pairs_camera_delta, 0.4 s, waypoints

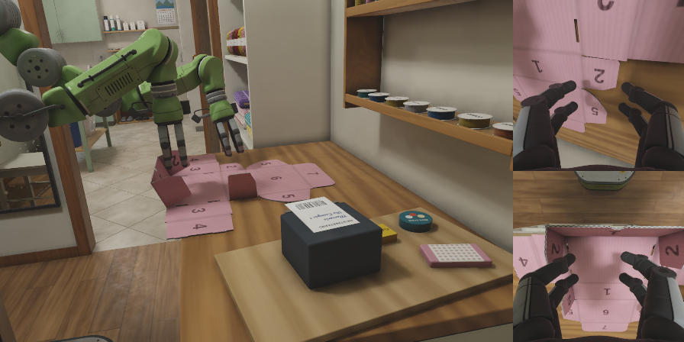R -198 -33 926, 10 94 32, -21 -30 93, 66, tips 18 -41 146, 18 41 147, -18 41 146, -18 -41 147. L -69 -64 1139, 30 95 8, -15 -4 99, 65, tips 18 41 147, 18 -41 147, -18 -41 147, -18 41 147. Base. Camera 1193, -6 -94 -32

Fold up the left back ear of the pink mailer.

R: position x=+11 y=+77 z=+24 rotation rx=+0.0 ry=+1.4 rz=+2.9 grip=+1 thumb thumb_x=+0 thumb_y=+0 thumb_z=+0 index index_x=+0 index_y=+0 index_z=+0 middle middle_x=+0 middle_y=+0 middle_z=+0 ring ring_x=+0 ring_y=-1 ring_z=+0 | L: position x=+0 y=+0 z=+0 grip=+1 thumb thumb_x=+0 thumb_y=+0 thumb_z=+0 index index_x=+0 index_y=+0 index_z=+0 middle middle_x=+0 middle_y=+0 middle_z=+0 ring ring_x=+0 ring_y=+0 ring_z=+0 | base forward=+0 left=+0 turn_left=+0.0
